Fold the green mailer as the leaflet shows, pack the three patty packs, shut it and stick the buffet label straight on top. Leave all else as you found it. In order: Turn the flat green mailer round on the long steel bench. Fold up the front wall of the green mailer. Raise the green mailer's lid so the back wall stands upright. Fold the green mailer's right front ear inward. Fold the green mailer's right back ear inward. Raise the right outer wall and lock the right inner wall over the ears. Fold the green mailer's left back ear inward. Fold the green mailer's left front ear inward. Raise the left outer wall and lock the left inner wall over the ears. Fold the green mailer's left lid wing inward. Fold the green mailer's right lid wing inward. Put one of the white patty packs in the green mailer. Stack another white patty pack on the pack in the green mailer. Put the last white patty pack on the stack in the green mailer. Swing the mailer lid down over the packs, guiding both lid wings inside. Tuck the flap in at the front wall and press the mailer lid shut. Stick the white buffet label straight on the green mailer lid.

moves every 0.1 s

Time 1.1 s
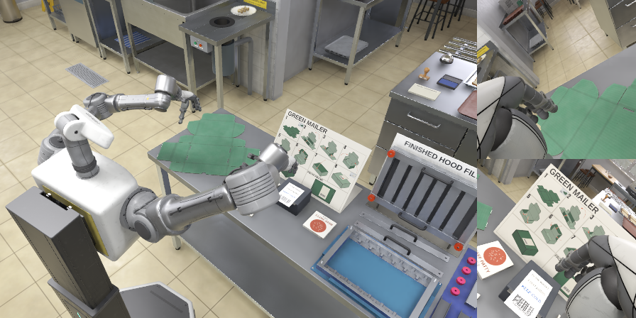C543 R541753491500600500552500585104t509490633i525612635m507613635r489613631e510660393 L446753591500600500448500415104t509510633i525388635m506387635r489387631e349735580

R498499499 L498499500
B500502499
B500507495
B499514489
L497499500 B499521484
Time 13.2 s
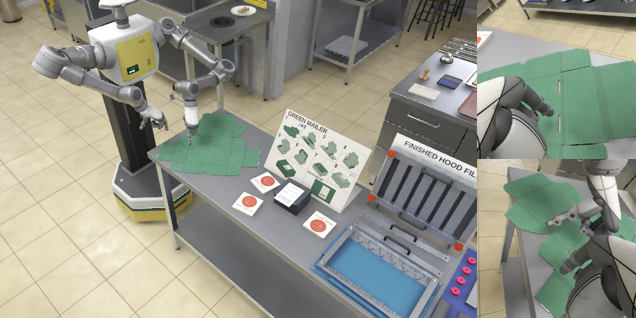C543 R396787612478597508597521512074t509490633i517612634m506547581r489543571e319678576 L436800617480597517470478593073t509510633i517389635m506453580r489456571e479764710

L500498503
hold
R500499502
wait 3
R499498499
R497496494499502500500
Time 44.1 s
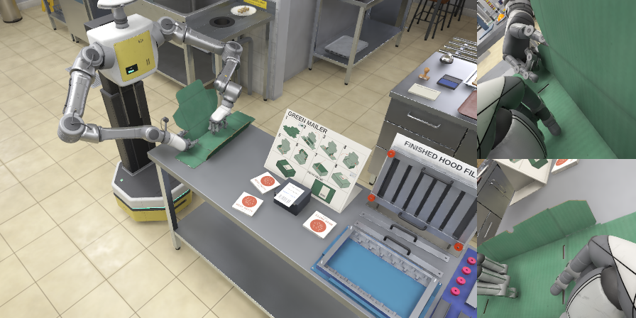C543 R443804613543538582571543444028t512515636i518570638m507547576r490544567e322751565 L472811635500600498569502573046t511501630i518425633m507453580r489457572e491753739

R509504499506499504500t500526495i501494497m500500497r500500497 Lt501492502i501478503
Rt496472497i498539499m500501504r500500503 Lt501492502i500475502
Rt494465497m500502504r500500505 Li500473501
Rt495464496i498532499r500500507 Lt501495501i500471500
Rt497480495m500499503r500500503 Lt501495501i500470500
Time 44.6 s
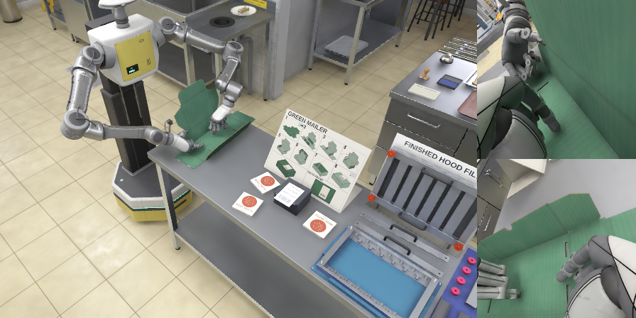C543 R445805613540535585570548447060t510498633i517598636m507548578r490544569e326747564 L473811636500600499569501573041t511494632i518420634m507453580r489457572e491752739

Li499469499
Rt499494498 Li499468498
Rt500498499 Li498469497
R501499501500500501500t500501500
Rt501504500 Lt500500502i499494499
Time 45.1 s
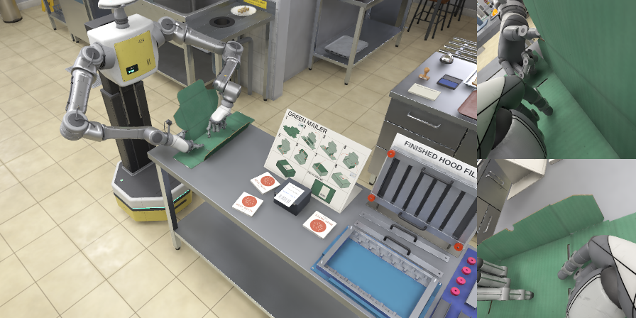C543 R445805612541534584570547447071t509488631i516603635m507547580r490544572e325748564 L472811636502600501569498572054t512490632i517388632m507453580r489457572e491752738

R502499501501499502500t501504501 Li499501500
R504500501504499503500t501505501 L499520504i499507501
R507500500506498504500 Lt500500501i500510502
R508500500507498504500 Lt500500501i500514502
R508500499507498504500t501502500 Li500516503
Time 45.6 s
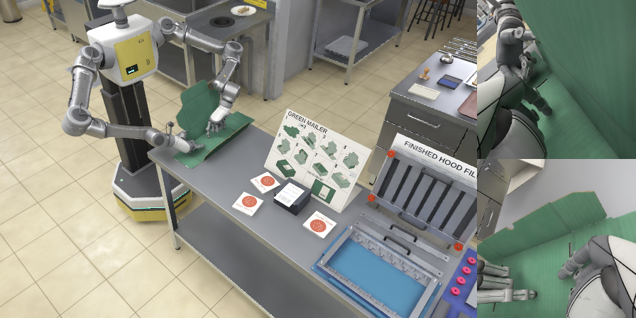C543 R446805612537529588570553453065t509494632i516603635m507547580r490543571e332739563 L472811635503600501569497572055t512492633i516389632m507453580r489457572e491752737

R507501500507499505500t500502500 Li500519503
R507502500506499505500t500502500 Li501522503
R505504501504499504500 Li502524503
R503507503503500504500t500501500 Lt501495501i502526502
R501509504503500504500i499502499r499501502 Li503528501
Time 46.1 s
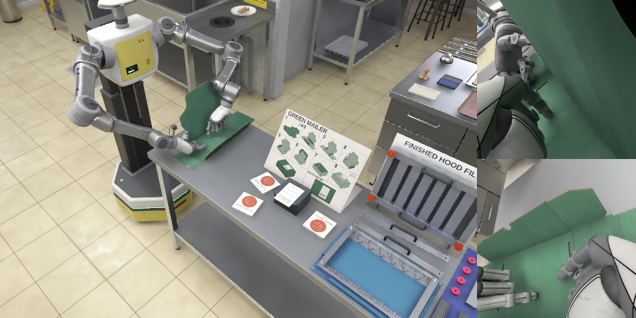C543 R448805612535524591569559458061t510497632i518601636m507547580r489542570e343727563 L472811635502600500569499572056t511496633i514394633m507453580r489457572e491752738

R500512505504500504500i498503499 Lt501492500i503529500
R500514506505500505500t500502501i497504499 Lt501491500i503529500
R500515506i496505499 Lt502489500i504530500
R499515507t501504501r500503504 Lt502488500i504530500
R499515507i495507499r501504505 Lt502488500i504530500
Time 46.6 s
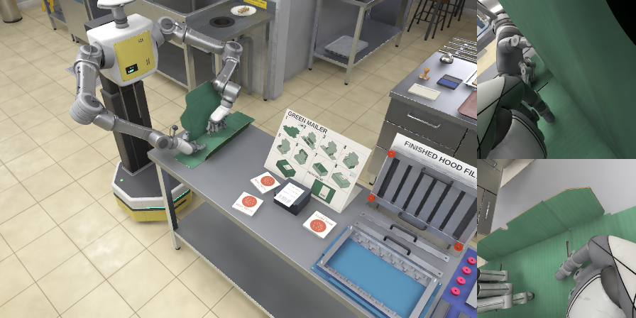C543 R448805612534524591568561458061t510496633i520600636m507547580r488541569e345725563 L471811635501600500569500572053t511497633i515402634m507453580r489457572e491753738

Ri495508498 Lt502487500i504529499
Rt501505501i494508498r501503504 Lt502486500i503529499
Rr501504504 L504518506t502489501i503524501
R499516506t501505501i493509497r501504505 L507510505t502490501i503521501
R499517505t501506501i492510497 L510502504t501493501i503517501
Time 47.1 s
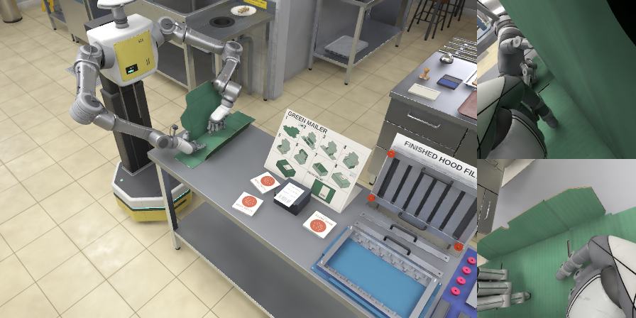C543 R448805613534525591568560458061t510497633i519600636m507547580r488542569e346725563 L472811636500600499569501572042t512490634i517411636m507453580r489457572e491753738

R497518503i492510497 L510494502t500498501i502512501
Rt501507501i491511496r501504506 L515487506501499498500t500499496i499500496
Ri491513496r501505507 L527483515500497499500t501499494i498490494
Rt501507501i490514495r501506508 L538485524499496501500i498489494
Rt501507501i490514495r500506508 L542487527498496502500t500498499i499496500
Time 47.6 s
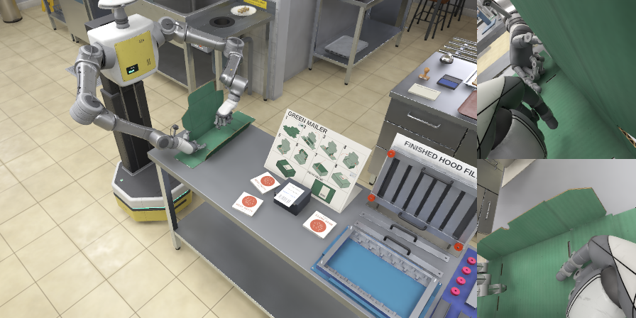C543 R449805612534524591568560459059t510498633i518600636m507547580r490542569e345725563 L483805642500600500566500575037t513486629i517414631m507453580r489457572e493748745

R496519503i490515495r500505507 L542487527498496502500t501484497i501514498m500500497r500500497
Ri490515495r499506507 L542488527499495502500t500501499i500499498m501500500r500500499e502486523
Ri490515495 L541488526499495502500i499495498m500500501r500500501e502486520
Rt501506501i490516494r499506507 L541488524498496502500r500500502
Ri489516494r499506508 L543492520498496502500r500500501
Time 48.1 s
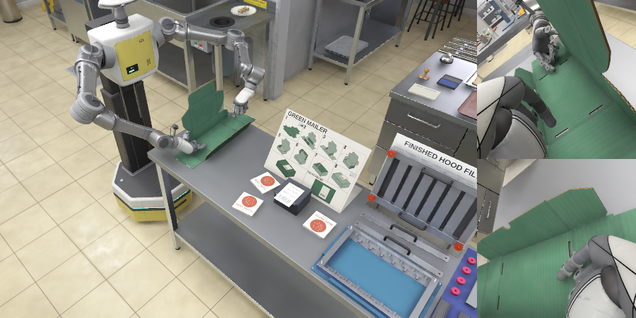C543 R448805613533524591568560459058t510500633i517601636m507547580r490542569e345725563 L502798654497600496561505579036t513485628i516413630m507453580r489457571e494742757

Rt501505502i489517494 L546498515498497502500
Rr499507508 L545505505498497502500
Ri488517493r499507508 L543510492499497501500
Ri488518493r499507508 L534513482499496500500
Rt500503500i495505498r500503504 L520513475500495500500
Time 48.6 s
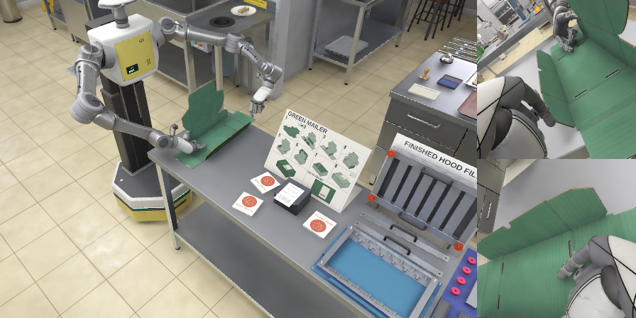C543 R448805613533524591568560459059t510500635i517601636m507547580r490543570e345725563 L525800657494599491555511583039t513487628i516411630m507453581r489457572e494744748

Rt500507501i498496501m500500497r500501500 L505511474500496500500
R497520502505501504500t500512501i499489501r500500497 L492510476e498503486
Rt500512501m500500496r500501497 L481507487500499499500
Rt500513501i499496500m500500497r500501498 L475501503
Rt500512502i499501500m500500497r501502499 L472497515
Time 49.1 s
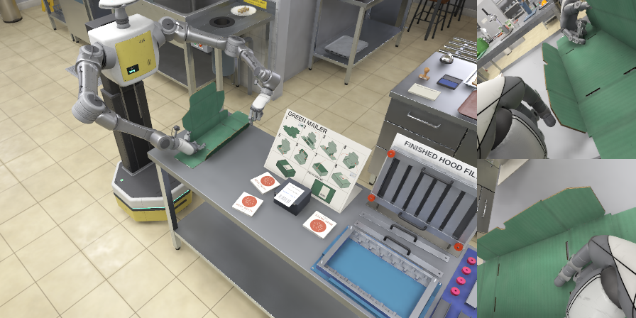C543 R449806612533524591567562459056t510497634i517590637m507547576r489541564e347723563 L522804648494599491552510585039t513487628i516411630m507453581r489457572e493746746

Rt500509501i499506499m500500497 L469493515
Rt500507501i499508499m500500497r501502500 L467493506i501500500
Rt500506501i498510499m500500497r500503501 L466493495
Ri498511499m500501499r500503503 L468494485e501498497
Rt500505501i498512499m500500501r500502504 L471497477e501501487
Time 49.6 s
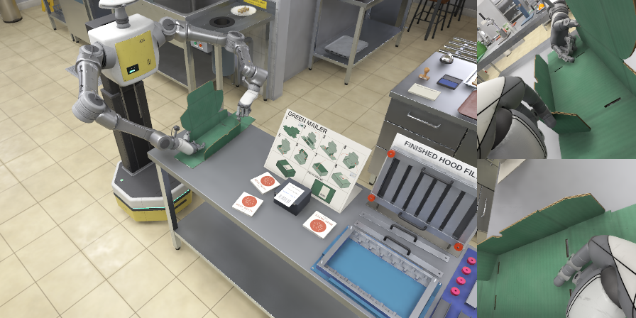C543 R449806613533524591567563460058t509494633i518590637m507547572r489544560e347724563 L505800650495599491552510585038t513487628i516413629m507453581r489457572e493744756

Rm500500503r501501506 L478501471i500497500e501504477
Rt500504501i498512498m500500503r501501506 L486505468
Rm500500503r501501506 L494504482499501501500i500497500
Ri498512498m500500503r500502506 L501500513497503502500i500498500
Ri498513499r500502507 L506496540496504502500i500498500
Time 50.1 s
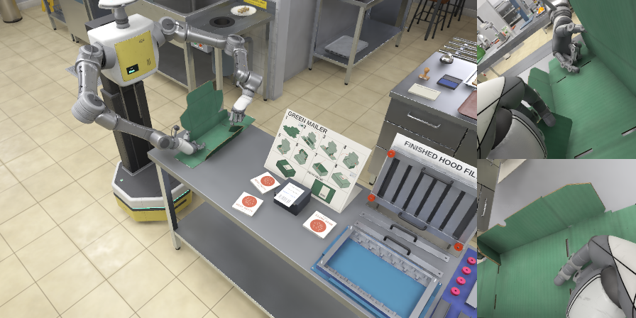C543 R449806613533525591567562459059t509494633i518591637m507547576r489541562e347724563 L498800642493599490553512584039t513487628i516411629m507453581r489457572e493746750

Rm500500502 L506497550495504503500
L506500550494503504500i500501500
Ri498511498 L506504550494502505500
Rt500508502i498508499 L504506549495502505500
Rt500510502i498505499m500500497r501503502 L499507547495501505500e488496540
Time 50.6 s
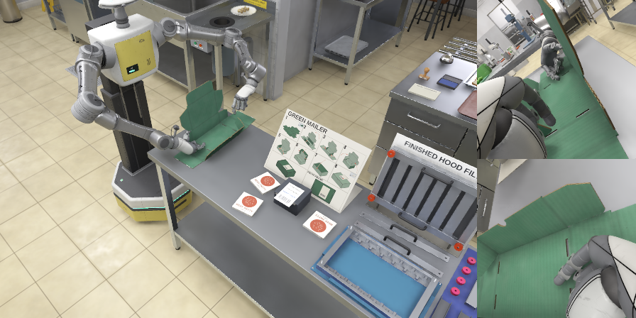C543 R448806613533525591567562459059t509494633i518592637m507547578r489541564e347724563 L500800665487597481556523580039t513487628i516411629m507453581r489457572e489746773

Rt500509501i498507499 L490507543496501504500
Rt500508501m500500497r501503502 L478506538497502503500
Rt500507501i498509499m500500497r500503502 L470506527498503503500
Rt500506501i498510499m500500498r500503503 L470506515498503502500
Rt500505501i498511499m501500500r500502504 L474507501
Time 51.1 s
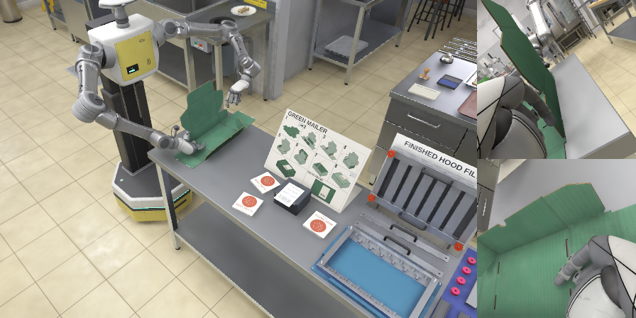C543 R449806613533524591567563459058t509495633i518591637m507547573r489543562e347724563 L489804684481595474557532576039t513487628i516411629m507453581r489457572e482743790

Rm500500502r501501505 L480508488500502501500e502506494
Rt500504501i498512499m500500503r501501506 L491506479
L508502475500503501500
Rm500500502r500502506 L519498474500504500500
Rt500506501i498511498 L519497471500505500500
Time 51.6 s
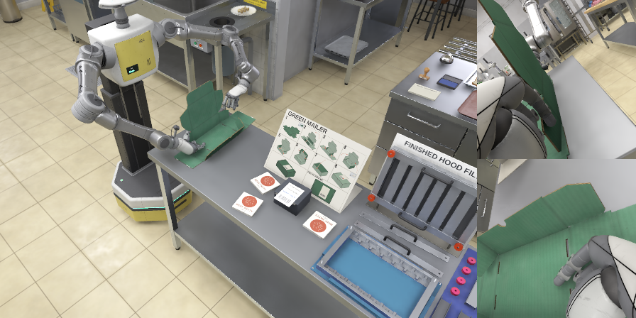C543 R449806613533525591567562459059t509494633i518591638m507547576r489541563e347724563 L487806676479594475560533573039t513487628i517411629m507453581r489457572e485748781

Rt500510502i498506499m500500499r500503504 L512497467500505500500
Rt500511502m500500497r500503502 L503498464500505500500i499500500
Rt500508501i498508499 L494498464500505499500e508505464
Rt500506501i498509499m500500497r501503502 L485499467501505499500
Rt500505501i498510499m500500499r501503503 L478500473500505499500i499499500
